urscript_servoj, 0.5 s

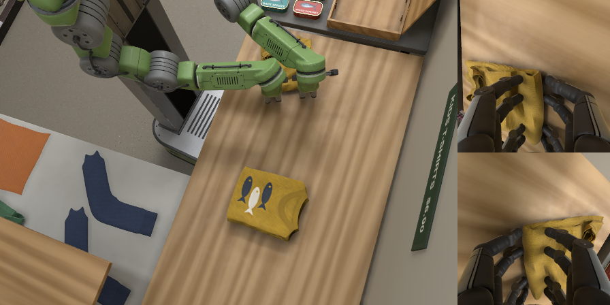R joints -23 -12 53 51 57 -116 -57, 417 34 824, -17 28 -95, -47 82 32, 35, tips 19 -26 147, 18 26 147, -18 25 146, -18 -26 147. L joints -20 22 18 50 119 133 -90, 516 93 824, -16 28 -95, 47 -82 -32, 35, tips 18 26 147, 18 -25 147, -18 -26 147, -18 26 147. Torso joints 770. Base. Camera 753 -487 2052, -28 19 -94, 87 46 -17
servoj([-0.4062, -0.2030, 0.9168, 0.8922, 0.9969, -2.0172, -1.0007]) # right
rq_move(184) # right
set_thumb([0.019, -0.026, 0.147]) # right
set_index([0.018, 0.026, 0.147]) # right
set_middle([-0.018, 0.025, 0.146]) # right
set_ring([-0.018, -0.026, 0.147]) # right
servoj([-0.3505, 0.3866, 0.3191, 0.8764, 2.0778, 2.3152, -1.5756]) # left
rq_move(184) # left
set_thumb([0.018, 0.026, 0.147]) # left
set_index([0.018, -0.025, 0.147]) # left
set_middle([-0.018, -0.026, 0.147]) # left
set_ring([-0.018, 0.026, 0.147]) # left
set_torso([0.770])
set_base([0.000, 0.000, 0.0000])

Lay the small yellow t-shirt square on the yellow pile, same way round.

servoj([-0.3946, -0.1970, 0.9127, 0.8856, 1.0086, -2.0218, -1.0186]) # right
rq_move(240) # right
set_thumb([0.019, -0.010, 0.142]) # right
set_index([0.018, 0.005, 0.140]) # right
set_middle([-0.018, 0.006, 0.140]) # right
set_ring([-0.018, -0.005, 0.141]) # right
servoj([-0.3556, 0.4070, 0.3074, 0.8562, 2.0755, 2.3147, -1.5603]) # left
rq_move(225) # left
set_thumb([0.018, 0.014, 0.144]) # left
set_index([0.018, -0.010, 0.143]) # left
set_middle([-0.018, -0.010, 0.143]) # left
set_ring([-0.018, 0.010, 0.143]) # left
set_base([0.000, 0.000, 0.0002])
